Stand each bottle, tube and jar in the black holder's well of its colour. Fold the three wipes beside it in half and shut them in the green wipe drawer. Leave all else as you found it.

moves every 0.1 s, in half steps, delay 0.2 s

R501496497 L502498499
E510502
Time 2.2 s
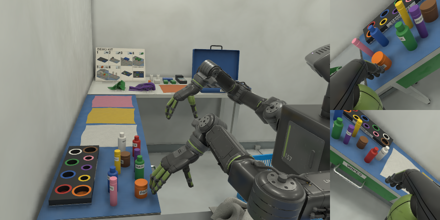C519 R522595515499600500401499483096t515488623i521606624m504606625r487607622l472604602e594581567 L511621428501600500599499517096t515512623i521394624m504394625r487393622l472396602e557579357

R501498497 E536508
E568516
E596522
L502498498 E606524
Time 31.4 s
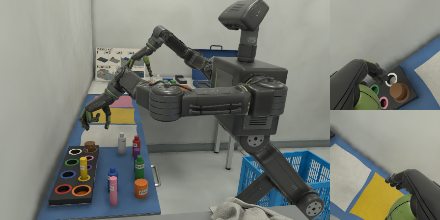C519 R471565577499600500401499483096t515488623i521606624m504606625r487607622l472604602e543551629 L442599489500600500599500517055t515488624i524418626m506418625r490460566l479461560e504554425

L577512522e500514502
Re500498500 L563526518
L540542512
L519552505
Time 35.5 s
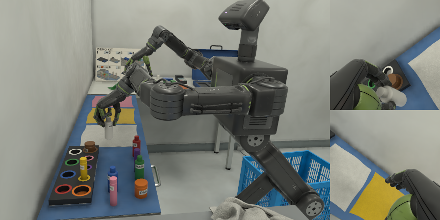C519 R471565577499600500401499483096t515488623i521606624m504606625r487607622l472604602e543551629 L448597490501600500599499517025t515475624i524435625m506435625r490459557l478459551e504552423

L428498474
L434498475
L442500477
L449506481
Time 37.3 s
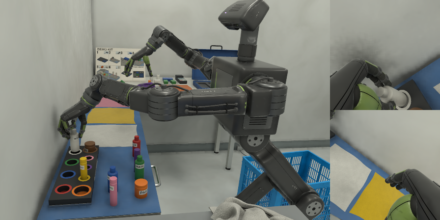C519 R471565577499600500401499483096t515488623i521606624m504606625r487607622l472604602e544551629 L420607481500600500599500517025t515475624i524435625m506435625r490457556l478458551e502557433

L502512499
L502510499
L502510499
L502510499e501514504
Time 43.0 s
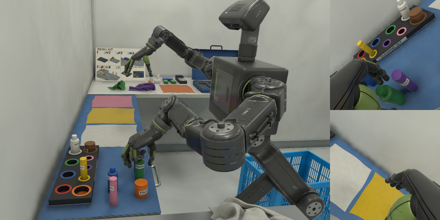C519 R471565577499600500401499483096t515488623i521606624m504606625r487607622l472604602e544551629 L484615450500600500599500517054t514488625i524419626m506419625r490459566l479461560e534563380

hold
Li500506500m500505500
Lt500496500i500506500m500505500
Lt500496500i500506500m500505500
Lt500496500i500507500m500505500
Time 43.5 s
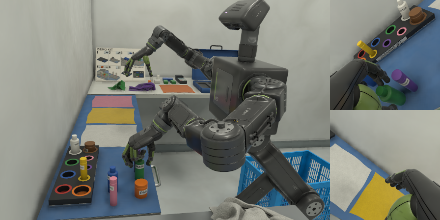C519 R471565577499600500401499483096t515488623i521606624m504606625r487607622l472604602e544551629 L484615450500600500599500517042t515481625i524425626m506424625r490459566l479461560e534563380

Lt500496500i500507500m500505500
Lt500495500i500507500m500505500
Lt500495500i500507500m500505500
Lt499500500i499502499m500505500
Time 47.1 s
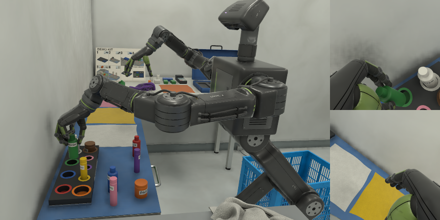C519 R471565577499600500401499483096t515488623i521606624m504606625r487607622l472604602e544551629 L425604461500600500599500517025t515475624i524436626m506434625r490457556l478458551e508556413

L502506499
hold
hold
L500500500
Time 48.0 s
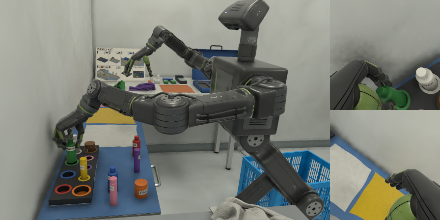C519 R471565577499600500401499483096t515488623i521606624m504606625r487607622l472604602e544551629 L423608461500600500599500517025t516475624i524436626m506434625r490457556l478458551e507559415

L502512499
L502512499
L502510499
L502508499
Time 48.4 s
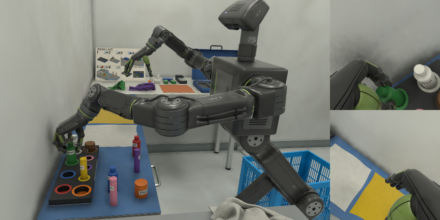C519 R471565577499600500401499483096t515488623i521606624m504606625r487607622l472604602e544551629 L423611461500600500599500517025t516475624i524436626m506434625r490457556l478458551e507560415

hold
hold
Lt501491498i499506499m500504499
Lt500497500i500502500m500501500
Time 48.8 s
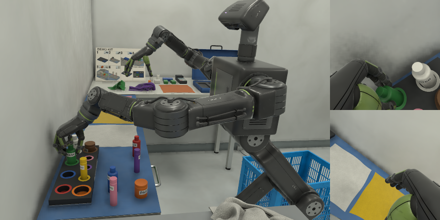C519 R471565577499600500401499483096t515488623i521606624m504606625r487607622l472604602e544551629 L423613461500600500599500517025t516475624i524436626m506434625r490457556l478458551e507561415

Lt500501500i500499500m500499500
Lt500503500i500497500m500497500
Lt500505500i500495500m500495500
Lt500507500i499490499m500492500r500500503l500501504
Lt500503500i499493499m500495500r500501504l500501503
Lr500502507l501502506
Lt500499500r500501504l500501503
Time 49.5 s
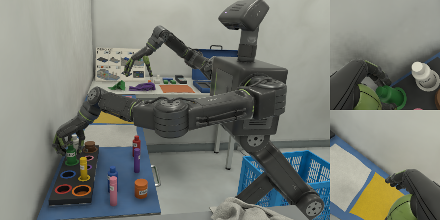C519 R471565577499600500401499483096t515488623i521606624m504606625r487607622l472604602e544551629 L423613461500600500599500517036t515480625i524430626m506428625r490458557l478459552e507561415

Lr500500504l500500503
Lr500500502l500500502
Lr500500502l501501502
Lr500500502l501500501
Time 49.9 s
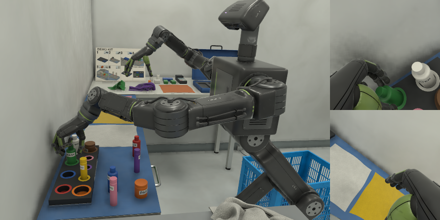C519 R471565577499600500401499483096t515488623i521606624m504606625r487607622l472604602e544551629 L423613461500600500599500517040t515481625i524426625m506426625r490459563l478460557e507561415

L502488499l501500501
L502478499r500501501l500500501
L502468499
L502462499
L502456499
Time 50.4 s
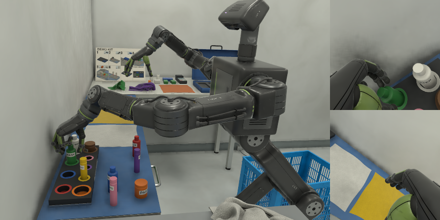C519 R471565577499600500401499483096t515488623i521606624m504606625r487607622l472604602e544551629 L423611461500600500599500517040t515481625i524426625m506426625r490459566l479461559e507560415

L502454499
L502468499
hold
hold
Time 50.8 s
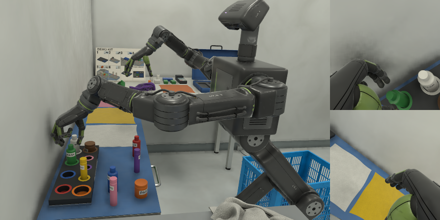C519 R471565577499600500401499483096t515488623i521606624m504606625r487607622l472604602e544551629 L423603461500600500599500517040t515481625i524426625m506426625r490460566l478461560e507556415

hold
L519482480t500502500i500498500m500498500
L537468460
L553470443
L561484437
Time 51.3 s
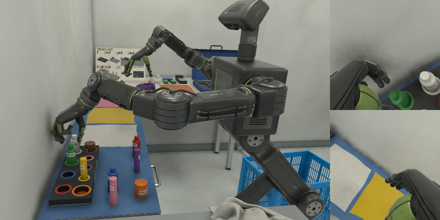C519 R471565577500600500401500483096t515488623i521606624m504606625r487607622l472604602e544551629 L424601460500600500599500517041t515481625i524425625m506426625r490460566l478461560e508555413

L564494434
L564498434
L566498434
L567498432
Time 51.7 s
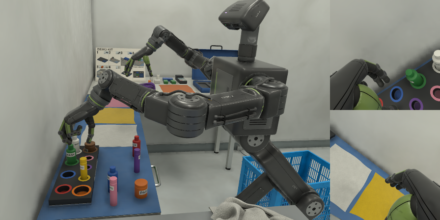C519 R471565576499600500401499483096t515488623i521606624m504606625r487607622l472604602e544551629 L436596447499600500599501517044t515483625i524424625m506424625r490460566l478461560e517553397

L567498432
L564500434
L564500434
L564500434
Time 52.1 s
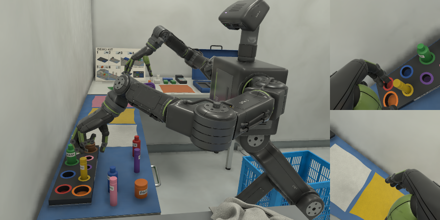C519 R471565577499600500401499483096t515488623i521606624m504606625r487607622l472604602e544551629 L450596433499600500599501517044t515483625i524424625m506424625r490460566l478461560e530554382

L558504440
L550516449
L534534465
L519546480
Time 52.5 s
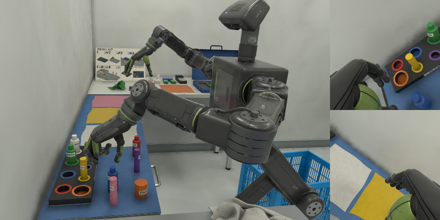C519 R471565577500600500401499483096t515488623i521606624m504606625r487607622l472604602e544551629 L464597419500600500599500517044t515483625i524424625m506424625r490460566l478461560e547554372

L508548492
L502544499
L500536500
L500526500
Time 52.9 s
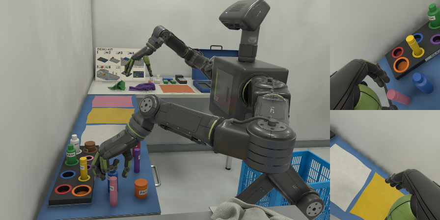C519 R471565577499600500401499483096t515488623i521606624m504606625r487607622l472604602e544551629 L469606414500600500599500517044t515483625i524424625m506424625r490460566l478461560e553557369

L502512500
L502502500
hold
hold
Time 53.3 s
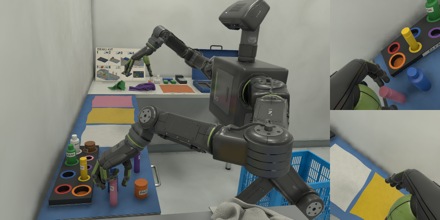C519 R471565577499600500401499483096t515488623i521606624m504606625r487607622l472604602e544551629 L469612414500600500599500517044t515483625i524424625m506424625r490460566l478461560e553559370

hold
hold
L500498500
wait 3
Lt500494500i500505500m500505500
hold
Lt500494500m500505500
Lt500495500i500504500m500505500
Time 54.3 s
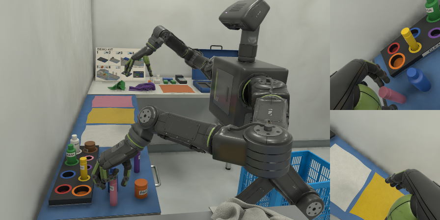C519 R471565577499600500401499483096t515488623i521606624m504606625r487607622l472604602e544551629 L468612414500600500599500517039t515480625i524426625m506427625r490460566l478461560e553559370

Lt500495500i500504500m500505500
Lt499495500i500504500m500505500
Lt499495500i500504500m500505500
Lt500495500i500504500m500505500
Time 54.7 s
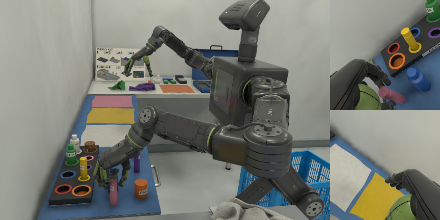C519 R471565577499600500401499483096t515488623i521606624m504606625r487607622l472604602e544551629 L468612414500600500599500517026t516474625i524431625m506433625r490460566l478461560e553559370

Lt500495500i500504500m500505500
Lt500495500i500504500m500505500
Lt500499499i500505500m500500499
Li500503500m500500499
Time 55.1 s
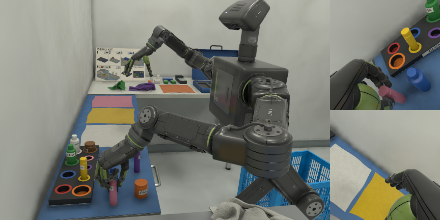C519 R471565577499600500401499483096t515488623i521606624m504606625r487607622l472604602e544551629 L468612414500600500599500517016t515469625i524436625m506438626r490460566l478461560e553559370

Lt500493498i500501500m500503499
Lt501487497i499502499m500506499r500500497l501500497
Lt501490498m500505499
Lt501491498i499504498m500505498r500500497
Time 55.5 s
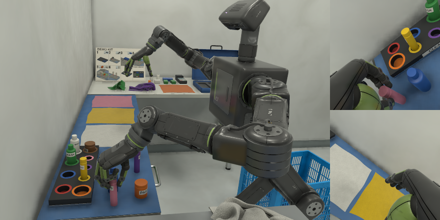C519 R471565577499600500401499483096t515488623i521606624m504606625r487607622l472604602e544551629 L468612414500600500599500517015t515468624i524437626m506439625r490460566l478461560e553559370

Lr500500497l501500497
hold
Lr500500497
L502488500r500500497l500500498
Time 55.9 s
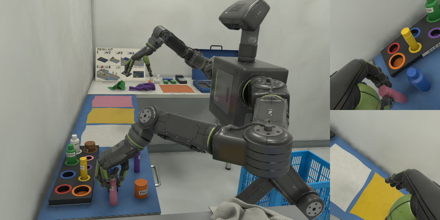C519 R471565577499600500401499483096t515488623i521606624m504606625r487607622l472604602e544551629 L468612414500600500599500517014t515467625i524437625m506439626r490460562l479461556e553559370

L502470500
L500452498
L500438498r500499499l500499499
L502426500
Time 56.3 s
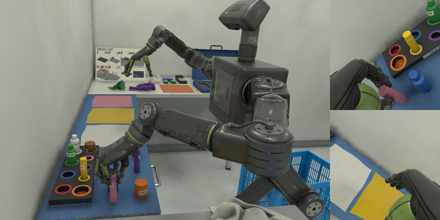C519 R471565577499600500401499483096t515488623i521606624m504606625r487607622l472604602e544551629 L468608414500600500599500517014t515467625i524437625m506439625r490460559l479461553e553558370

L502418500
L496420509m500505498r499499499l500499499
L485430527
L474450547
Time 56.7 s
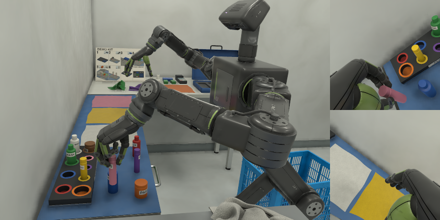C519 R471565577499600500401499483096t515488623i521606624m504606625r487607622l472604602e544551629 L468592414500600500599500517014t515467625i524437625m506439625r491459558l479460552e553554370

L463476563r500498499
L459494572e430486542
L457498574
L459498574
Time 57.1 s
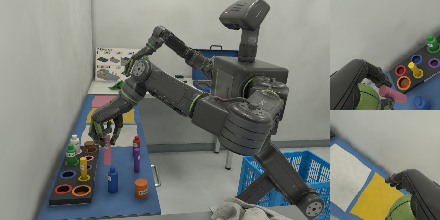C519 R471565577499600500401499483096t515488623i521606624m504606625r487607622l472604602e544551629 L462584426500600500599500517014t515467625i524437625m507439625r490458557l478459552e542550375

L459498574
L459498574
L459498572
L459498572
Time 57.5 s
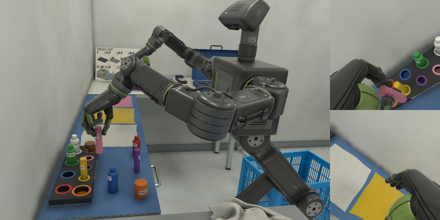C519 R471565577499600500401499483096t515488623i521606624m504606625r487607622l472604602e543551629 L452584442500600500599500517014t515467625i524437625m507439625r490457556l478459552e527548385

L459498574
L459498572
L460500568
L467514558i500503499m499506497l500499500
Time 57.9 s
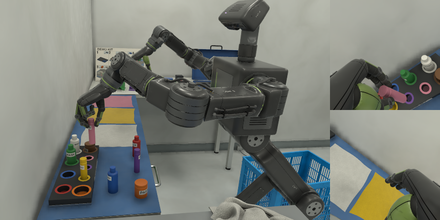C519 R471565577499600500401499483096t515488623i521606624m504606625r487607622l472604602e544551629 L442584458501600500599499517014t515467625i524437625m507439625r490457556l478459552e515547400

L478536540
L489550520
L499552506t500490497i499504499
L502550499
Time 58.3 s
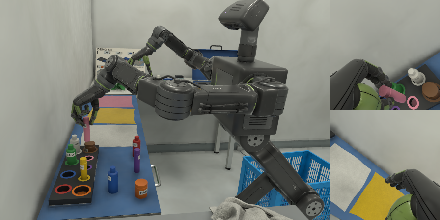C519 R471565577499600500401499483096t515488623i521606624m504606625r487607622l472604602e543551629 L435590470500600500599500517014t516467625i524437625m506440625r490457556l478458551e508548412

L502542499r500500499l500500499
L502534499m500506498
L502528499
L503520497t500490497i499505499
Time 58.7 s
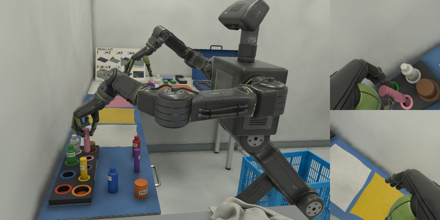C519 R471565577499600500401499483096t515488623i521606624m504606625r487607622l472604602e543551629 L435600470500600500599500517013t516467625i524437625m506440625r490457556l478458551e508553413

Lt499489497
hold
hold
Lm500507497
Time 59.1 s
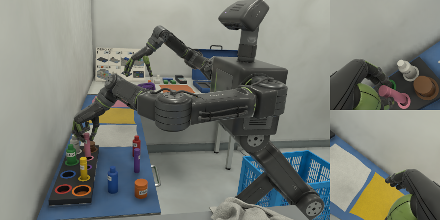C519 R471565577499600500401499483096t515488623i521606624m504606625r487607622l472604602e543551629 L435604470500600500599500517013t515467625i524437625m506440625r490457556l478458551e508556412

Lt500488497
hold
L502496499
hold
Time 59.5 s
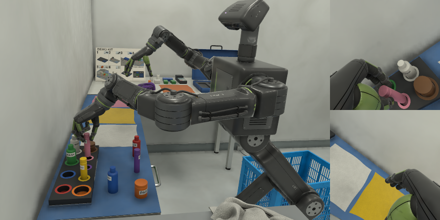C519 R471565577499600500401499483096t515488623i521606624m504606625r487607622l472604602e543551629 L435604470500600500599500517013t515467625i524437625m506440625r490457556l478458551e508555412

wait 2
L505500497
L507504496
L507510496
L504512499
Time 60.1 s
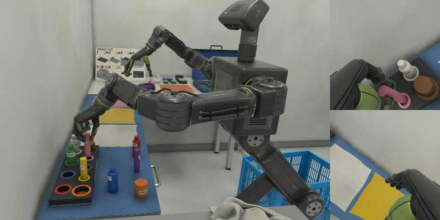C519 R471565577499600500401499483096t515488623i521606624m504606625r487607622l472604602e543551629 L436604470500600500599500517013t515467625i524437625m506440625r490457556l478458551e508555412

L502514499
L502514499
L502514499
L502512499
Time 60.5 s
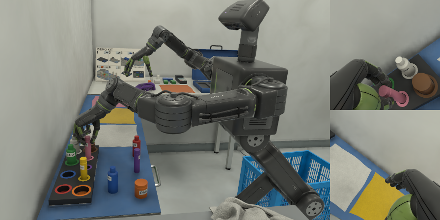C519 R471565577499600500401499483096t515488623i521606624m504606625r487607622l472604602e543551629 L436607469500600500599500517013t515467625i524437625m506440625r490457556l478458551e508557412

L502510499
L502506499
L502502499
hold
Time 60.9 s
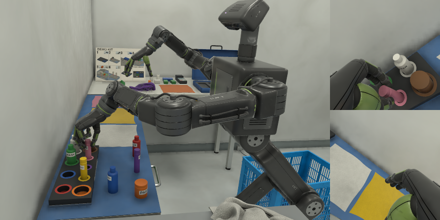C519 R471565577499600500401499483096t515488623i521606624m504606625r487607622l472604602e543551629 L436610469500600500599500517013t515467625i524437625m506440625r490457556l478458551e508558412

hold
hold
L502500499
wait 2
Lt500494498i500503499m500504498
Lt500501500i500501500m500501500
Lt500502500i500498500m500498500
Lt500504500i500495500m500495500
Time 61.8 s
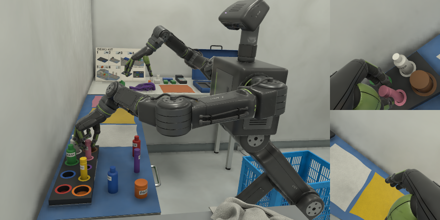C519 R471565577499600500401499483096t515488623i521606624m504606625r487607622l472604602e543551629 L436610469500600500599500517014t515468625i524437625m506440625r490457556l478458551e508559412

Lt500511500i500489500m500489500r500501502l500501501
Lt500510499m500490500r500502506l501503503
Lt500506499i500497500m500494500r500502506l500501504
Lt500501500r500502504l501501503
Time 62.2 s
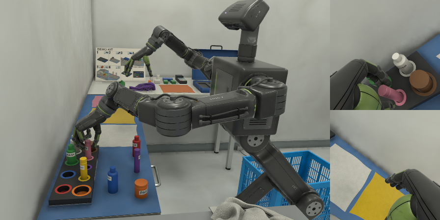C519 R471565577499600500401499483096t515488623i521606624m504606625r487607622l472604602e543551629 L436610469500600500599500517030t515475625i524429625m506432625r490458557l478459551e508559412

Lr500500504l501501506
Lt500499500
Lr500499503
Lr500500502
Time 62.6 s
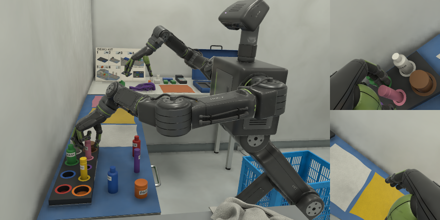C519 R471565577499600500401499483096t515488623i521606624m504606625r487607622l472604602e543551629 L436610469500600500599500517035t515479625i524429625m506428625r490460563l479461557e508559412

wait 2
L502494499
L502486499
L502478499
L502472499
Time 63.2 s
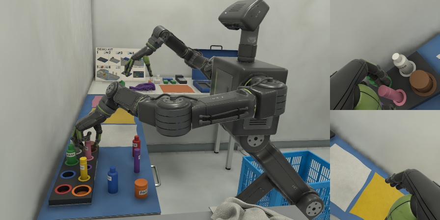C519 R471565577499600500401499483096t515488623i521606624m504606625r487607622l472604602e543551629 L436610469500600500599500517034t515478624i524429625m506428625r490460566l479461559e508559412

L500464498
L502458499
L502466499
L502480499
